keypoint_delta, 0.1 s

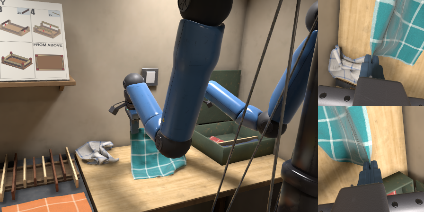R 117 388 1128, -26 94 24, -36 -32 88, 3. L -80 388 1041, 0 93 36, 40 32 -86, 3. Base. Camera 549, 1 26 97, 100 -5 0

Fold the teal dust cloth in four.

R504474495494498507491492513 L503474490499497510494491516 B500500500
